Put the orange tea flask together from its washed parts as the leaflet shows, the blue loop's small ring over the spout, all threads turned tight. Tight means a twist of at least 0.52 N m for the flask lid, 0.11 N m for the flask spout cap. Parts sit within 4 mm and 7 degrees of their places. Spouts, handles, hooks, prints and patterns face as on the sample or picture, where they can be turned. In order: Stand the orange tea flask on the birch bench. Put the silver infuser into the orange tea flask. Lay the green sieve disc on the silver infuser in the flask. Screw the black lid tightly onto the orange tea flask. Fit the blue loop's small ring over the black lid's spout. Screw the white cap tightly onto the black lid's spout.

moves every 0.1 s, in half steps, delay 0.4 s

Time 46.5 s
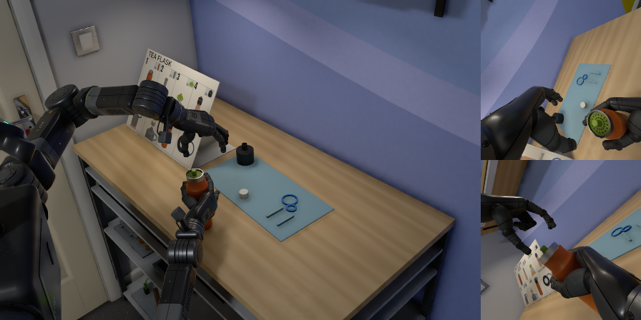C535 R452697505452497588587488548025t525539622i520600625m503559622r485566623l469611598e441718376 L466675515497596527403504476079t515499625i524404626m506406625r490460566l479461559e375646530

L535528589490464493500
L535528589490462493500
L536526591490462493500
L536528591491462492500e547502492
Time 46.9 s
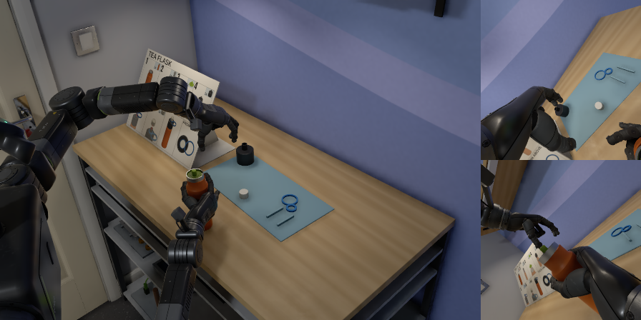C535 R452697505452497588587488548025t525539622i520600625m503559622r485566623l469611598e441718376 L473681534495598518413505451078t515499624i524407626m506406625r490460567l479461559e378648530

L536532591491462492500
L535534586491464492500
L533544583490466493500
L530552573491470494500
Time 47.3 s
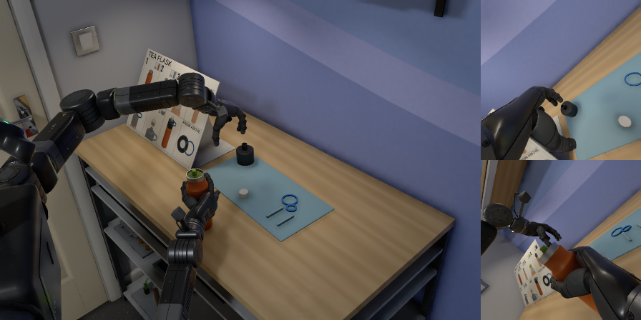C535 R452697505452497588587488548025t525539622i520600625m503559622r485566623l469611598e441718376 L480687552496600509429503430078t515499624i524407626m506406625r490460567l479461559e386650529

L520556545494480495500
L508548517
L500528500502498499500
hold
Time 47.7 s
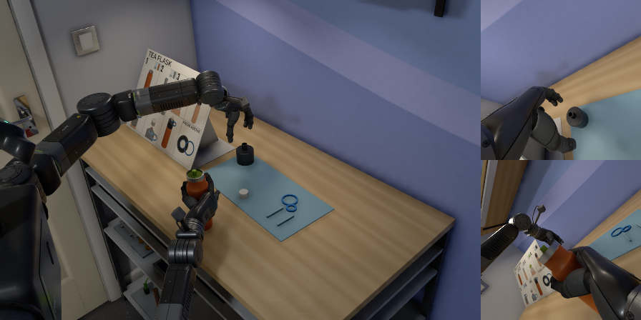C535 R452697505452497588587488548025t525539622i520600625m503559622r485566623l469611598e441718376 L487696569499600501447500415078t515499624i524407626m506406625r490460567l479461559e398652526

hold
hold
hold
hold
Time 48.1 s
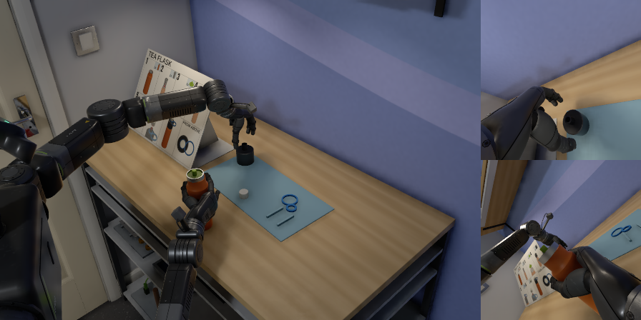C535 R452697505452497588587488548025t525539622i520600625m503559622r485566623l469611598e441718376 L488703571500600500451500413078t515499624i524407626m506406625r490460567l479461559e400655525

hold
hold
hold
L498496497
hold
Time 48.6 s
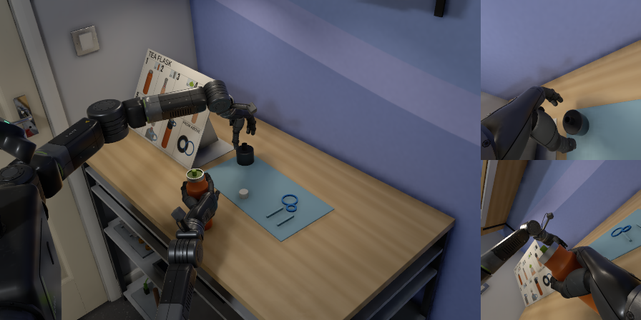C535 R452697505452497588587488548025t525539622i520600625m503559622r485566623l469611598e441718376 L488703571500600500450500413078t515499624i524407626m506406625r490460567l479461559e401655525

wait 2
L499504498t500495500i500504500m500505500
L500514497
L499524496t500495500i500504500m500505500
L499530496t500495500i500504500m501505500
L498534497t500495500i500504500m501505500
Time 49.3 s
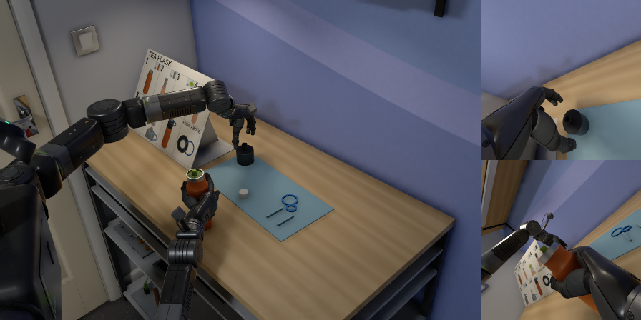C535 R452697505452497588587488548025t525539622i520600625m503559622r485566623l469611598e442718376 L488703571500600500450500413078t515499624i524407626m506407625r490460567l479461559e400655525

L499532498t500495500i500504500m500505500
L500526497t500495500i500504500m500505500
L500520497t500496500i500504500m500505500e500504497
L500510497t500496500i500504500m500505500e502498499
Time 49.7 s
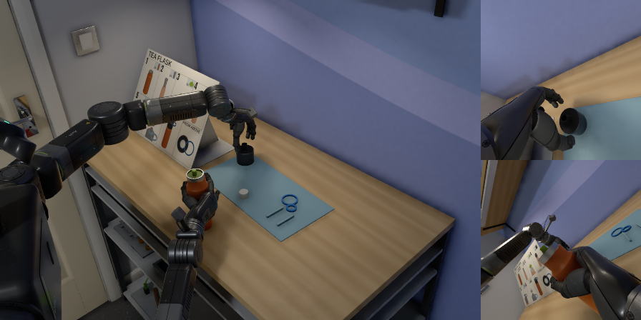C535 R452697505452497588587488548025t525539622i520600625m503559622r485566623l469611598e442718376 L488709571500600500450500413065t515493624i523412626m506414625r490460567l479461559e400658525

Lt500501500i500505500m500499500
Li500505500
Lt500499500i500500499m500501500r500500499
Lt501482498i500506499m500509499r500500498l500500499
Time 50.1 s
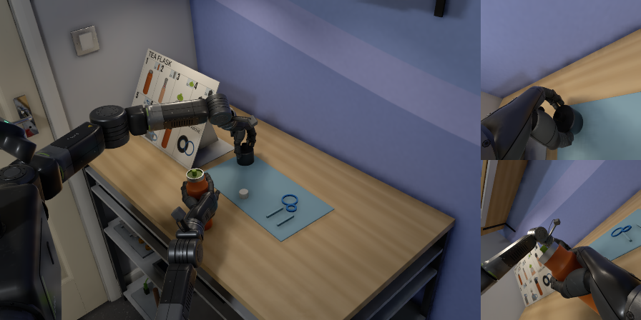C535 R452697505452497588587488548025t525539622i520600625m503559622r485566623l469611598e441718376 L488714571500600500450500413055t515488624i523417626m506419625r490460567l479461559e401659524

Lt502466493i499514498m499517496r500500497l501500497
Lt504457487i498521497m499521494r500500497
Lr500500497l501499497
Lt504458486i498523495m500523493r500500497
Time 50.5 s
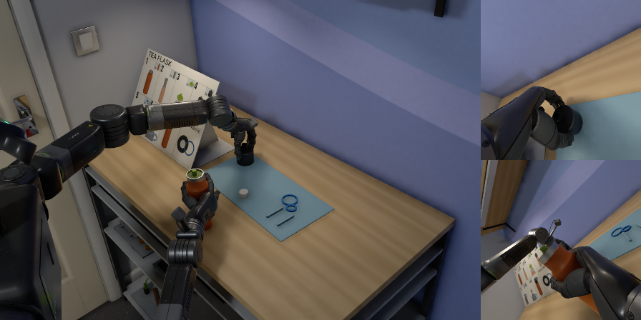C535 R452697505452497588587488548025t525539622i520600625m503559622r485566623l469611598e442718376 L488715571500600500450500413055t515489624i524420625m506419625r490460566l479461559e401659524

L498492497r500500497l500500498
L498480497t503458486r500500497l500500498
L496462491
L491442479502498499500r500499497l500499498
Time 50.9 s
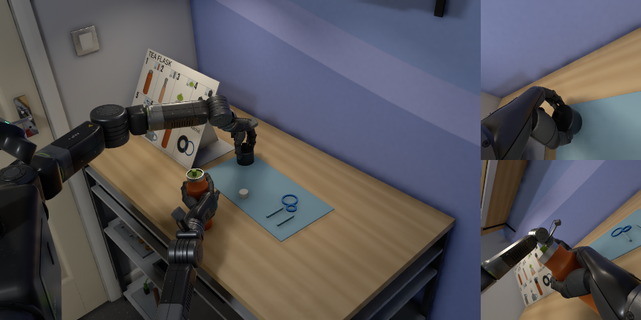C535 R452697505452497588587488548025t525539622i520600625m503559622r485566623l469611598e442718376 L488715571500600500450500413050t516485624i523420625m506420625r490460562l479460556e401659524

L483428458502494499500
L473424435500492500500
L467428420500490500500r499499499l500499499
L463434412500488500500
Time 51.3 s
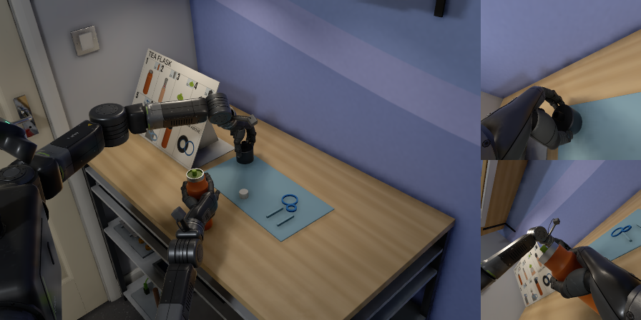C535 R452697505452497588587488548025t525539622i520600625m503559622r485566623l469611598e442718376 L488710570500600500450500413050t515485624i524421625m506420625r490460559l479460553e399657525

L464438409500488500500
L464440409498488501500t504458486r500499499e481478505
L462442408500488503500e488472501
L462442408500488503500
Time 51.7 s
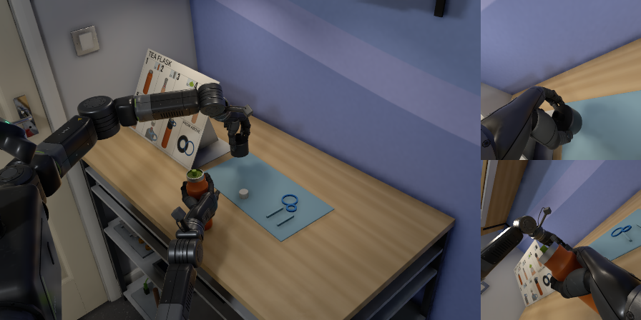C535 R452697505452497588587488548025t525539622i520600625m503559622r485566623l469611598e442718376 L483697558501600501456501410050t515485624i524421625m506420625r490459557l478459552e391652528

L464442407498488501500
L462442408498488501500
L462442408498488501500
Re500502503 L463442405500488503500e517466492
